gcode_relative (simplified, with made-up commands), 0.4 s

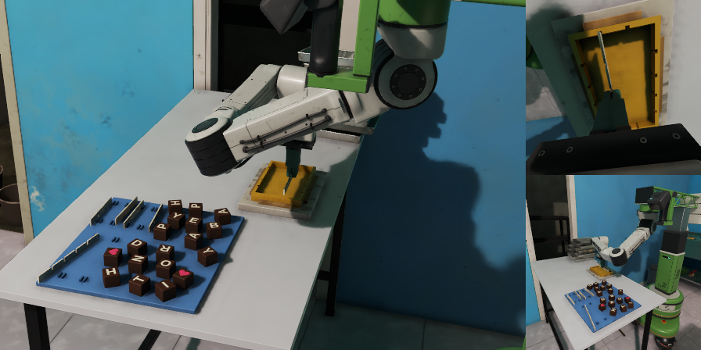R 561 -252 64, 0 -3 -100, 100 -1 0, 1. Base. Camera 288 1256 811, 20 -87 -45, -97 -24 4

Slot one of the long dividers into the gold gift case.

G91 G1 X-0.6 Y1.4 Z-5.3 A0.0 B0.0 C0.0 S0.1
